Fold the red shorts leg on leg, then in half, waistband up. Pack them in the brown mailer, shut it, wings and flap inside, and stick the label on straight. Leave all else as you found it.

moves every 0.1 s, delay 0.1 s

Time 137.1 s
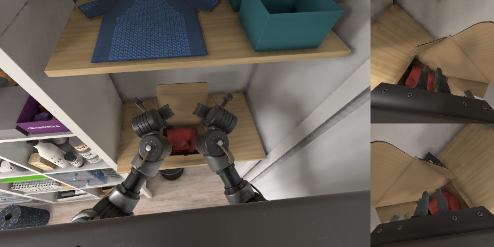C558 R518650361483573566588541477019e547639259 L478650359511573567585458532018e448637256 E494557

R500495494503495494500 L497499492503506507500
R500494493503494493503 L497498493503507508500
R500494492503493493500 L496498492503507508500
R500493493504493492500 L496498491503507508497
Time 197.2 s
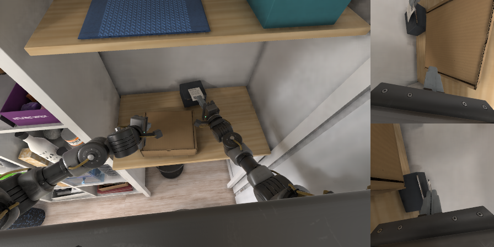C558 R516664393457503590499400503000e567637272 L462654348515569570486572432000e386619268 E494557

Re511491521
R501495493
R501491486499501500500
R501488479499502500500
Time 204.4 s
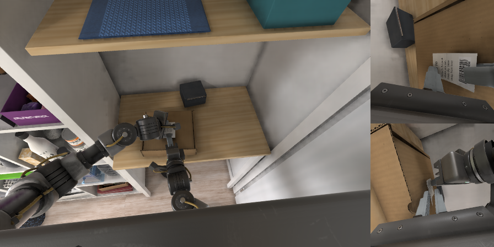C557 R482668342478518596499402518013e547641239 L478671362518577561477564426000e407623280 E494557

R500499484
R500497485
R501497488
R500497493
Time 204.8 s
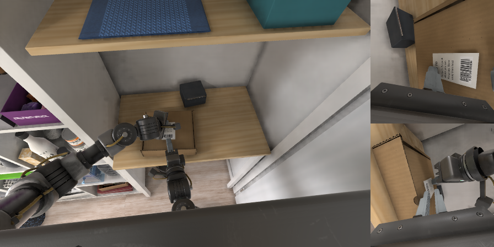C557 R482667336478518596499402518013e548641234 L478671362518577561477564426000e407623280 E494557

L500503499
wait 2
R500501499
hold
R500502499
R500502500
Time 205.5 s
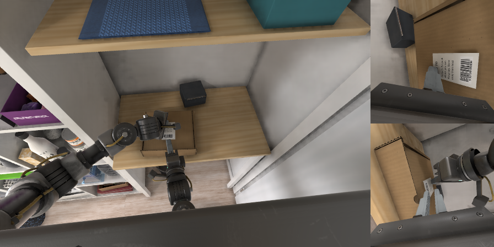C557 R482667335478518596499402518013e549641233 L478671362518577561477563426000e407623280 E494557

hold
hold
R500501499
R501500498500500500511
R504493491498500499500
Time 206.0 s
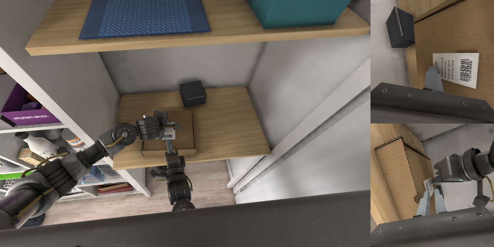C558 R482667335478518596499402518013e549641233 L478671362518577561477563426000e407623280 E494557

R508485483496499498520
R514480479495498498500
R520478479494498498516
R525477481493499497500
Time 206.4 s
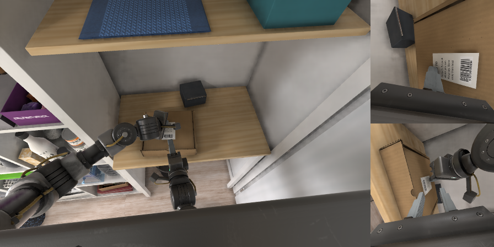C557 R486661329477523595497403523039e554641227 L478671362518577561477563426000e407623280 E494557

R529476483493499497515 L500504499
R533478487493498497500
R536481490494498497509
R534485494495499498500
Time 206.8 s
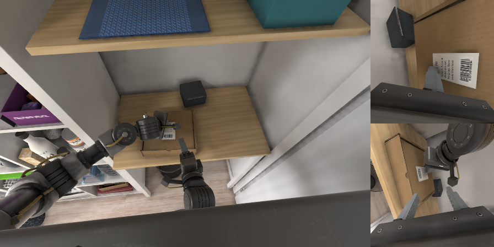C557 R498651322476534591492406534068e564640220 L478671362518577561477564426000e407623280 E494557

R529489497496499499500
R516494499498500499500
R506498499499500499500
hold
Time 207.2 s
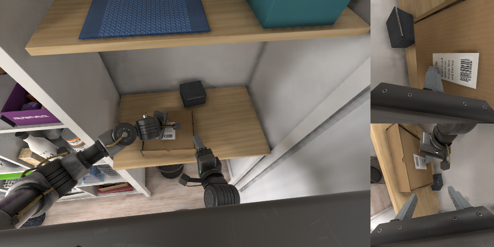C557 R510646320475541588489409539077e571639217 L478671362518577561477563426000e406623280 E494557

hold
hold
hold
L500504498
L500504496
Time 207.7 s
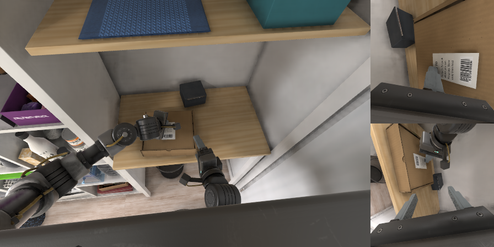C557 R510645320475541588489409539077e572639217 L478671362518577561477564426000e407623280 E494557

L500504494
R499501499 L501504492
L501504490499501500500
L501504490
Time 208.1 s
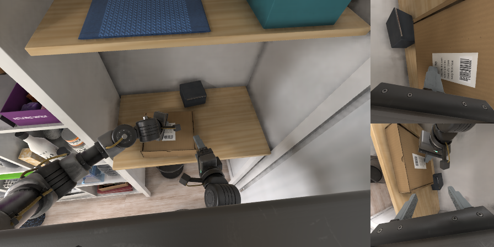C558 R510646320475541588489409539077e572639217 L478671360519577561477564426000e406623278 E494557

L501503489
L501504489
L501504490
L501503490
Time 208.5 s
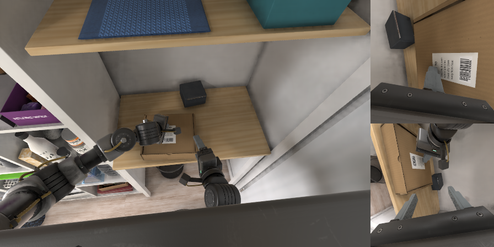C558 R510646320475541588489409539077e571639217 L479671357519577561477564426000e405624277 E494557

L501503491
hold
hold
hold
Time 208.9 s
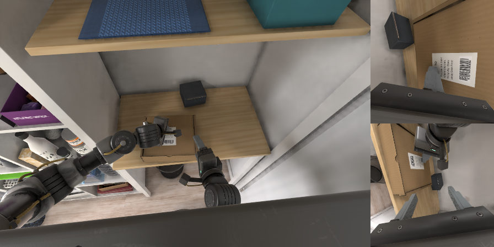C558 R510646320475541588489409539077e571639217 L479671355519577561477563426000e404624276 E494557

L500500497
L500497496
L503495491499500500500
L505496485
L506500481
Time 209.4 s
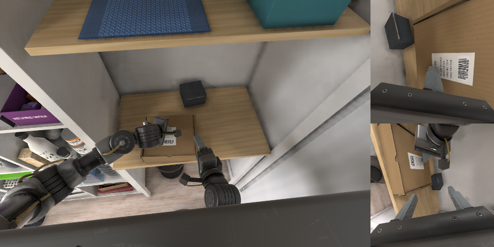C558 R510646320475541588489409539077e572639217 L480670353519578560477563426000e405625275 E494557

L505503482
L504505489
L501506496
L500505499
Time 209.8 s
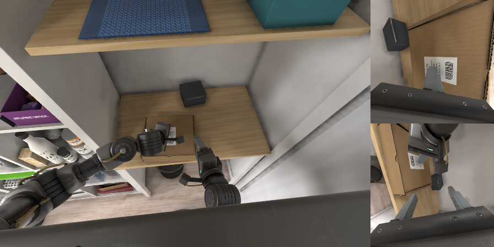C558 R510645320475541588489409539077e571639217 L482671347519578559477562425000e404626274 E494557

hold
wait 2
L500502499
L500503499
L500504499
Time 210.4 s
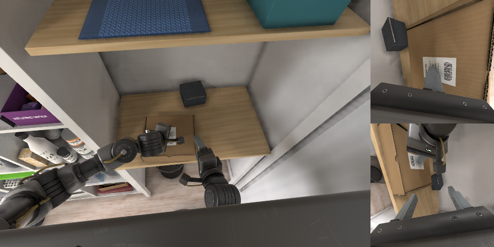C558 R510646320475541588489409539077e572639217 L482672347519578560477563426000e404625274 E494557

hold
L500505499
hold
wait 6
L500501499
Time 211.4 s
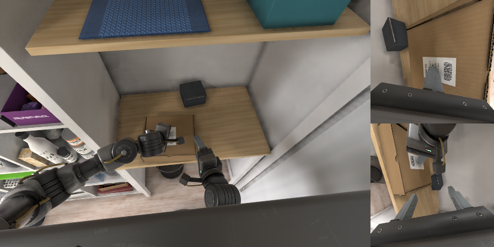C557 R510646320475541588489409539077e572639217 L482672347519578560477563426000e404625274 E494557

L500498498
L500496492
L501496485
L501499481
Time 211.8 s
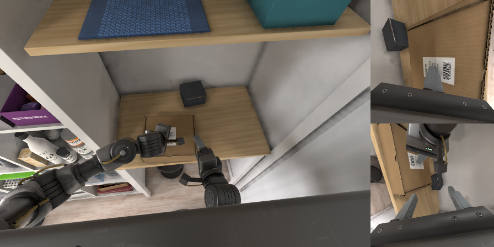C558 R510646320475541588489409540077e571639217 L482670344519578559477562425000e403626273 E494557

L500503482
L500506489
L501506496
hold
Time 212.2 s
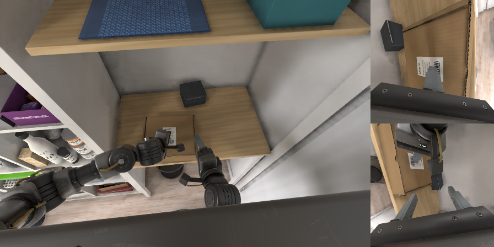C558 R510645320475541588489409539077e572639217 L482671339519578559477562425000e401625272 E494557

L500502498
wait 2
L500502499
L500503499
L500504499
L500505499
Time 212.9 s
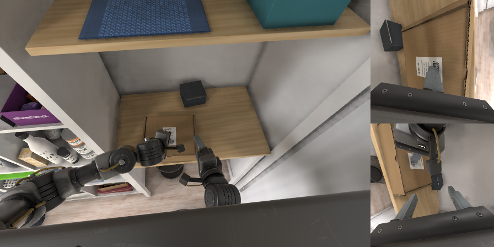C558 R510646320475541588489409539077e571639217 L482672339519578559477562425000e401625272 E494557

hold
hold
L500505499
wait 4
L500506501
L500505503
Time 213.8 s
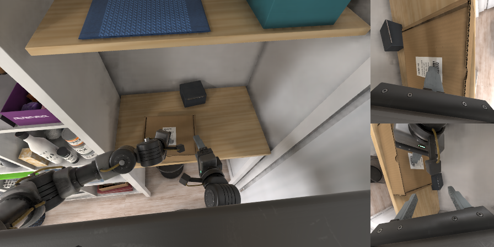C557 R510646320475541588489409539077e572639217 L482672339519578560477563426000e400625273 E494557

L500505507
L500505510
L500505511
L499505511
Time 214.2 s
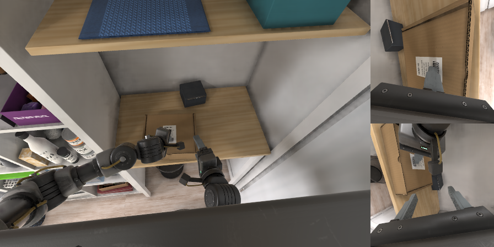C557 R510646320475541588489409539077e571639217 L482672343519578560477563426000e402625273 E494557

L498505512
L498505512
L499505511
L499505509
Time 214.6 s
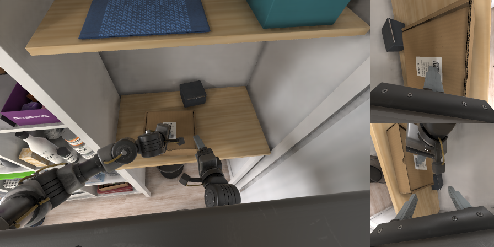C557 R510645320475541588489409539077e571639217 L482672347519578560477563426000e403625274 E494557

L499505506
hold
L499505501
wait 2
L499498501
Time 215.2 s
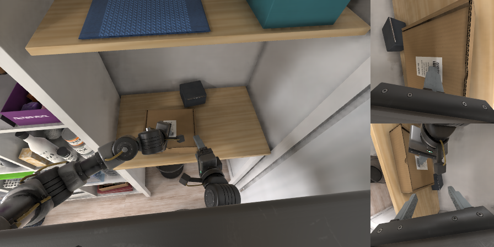C557 R510645320475541588489409539077e571639217 L482672349519578560477563426000e404625275 E494557

L499490501500500501510
L500482501500500500506
L500478497500500500514
L498478491
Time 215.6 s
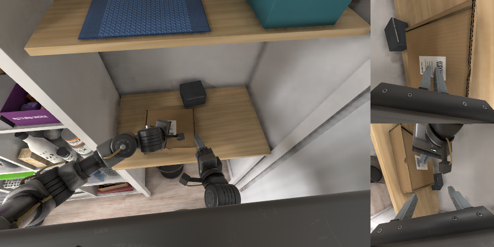C558 R510646320475541588489409540077e572639216 L482667349519578559477562425010e406626274 E494557

L496477485501500500528
L494478480
L493481477501500500522
L492483474502499500500
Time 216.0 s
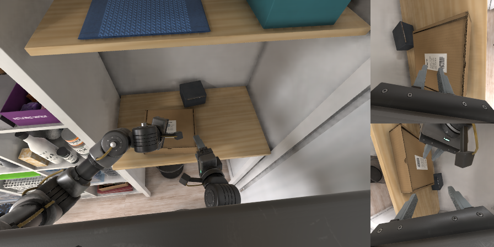C558 R510646320475541588489409539077e571639217 L480657344519578560476563426030e410631267 E494557

L491484474503498500511
L491485474503498499500
L490487473503499499511e520513469
L490489472503499500500e513509472
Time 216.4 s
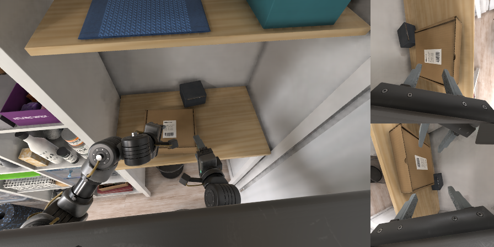C558 R510646320475541588489409539077e571639217 L476650334519575563478566428052e416637253 E494557

L490491473503498500508e501504479
L490493475503498500500e492501486
L490496476502499499506e487499490
L491498478502499499500e486497494
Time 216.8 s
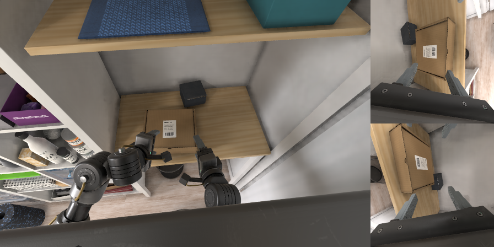C558 R510645320475541588489409539077e571639217 L471644321518572567480569431077e415640239 E494557

L493499481e487498498
L496501489501499500500e494499502
L499503495
hold
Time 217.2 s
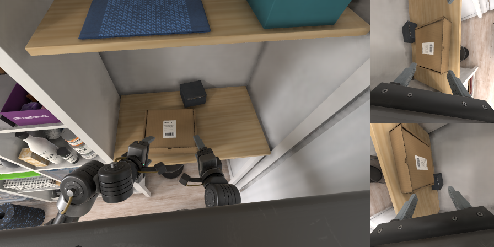C558 R510645320475541588489409539077e572639217 L469643316518571568482571432077e411639237 E494557

hold
hold
hold
L500503498
hold
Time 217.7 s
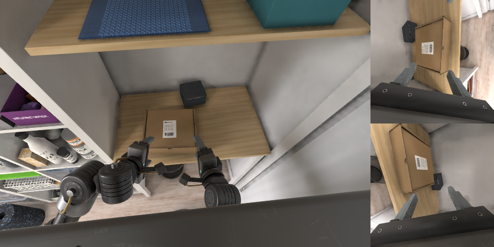C558 R510645320475541588489409539077e571639217 L469643315517571568482571431077e411639237 E494557

L500503499
hold
hold
hold
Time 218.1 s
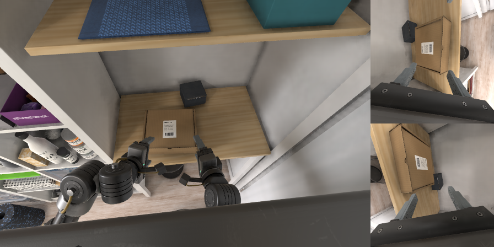C558 R510646320475541588489409539077e571639217 L469644315517571568482571431077e411639237 E494557

hold
hold
hold
hold
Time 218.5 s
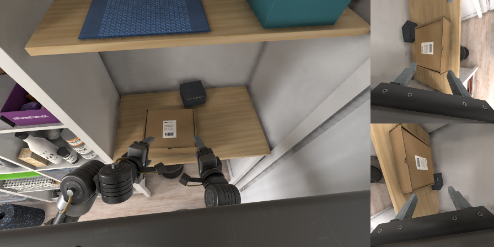C558 R510645320475541588489409539077e571639217 L469644315517571568482571431077e411639237 E494557

hold
hold
hold
hold
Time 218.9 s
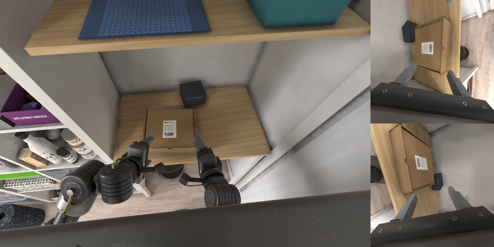C558 R510645320475541588489409539077e571639217 L469644315517571568482571431077e411639237 E494557

done
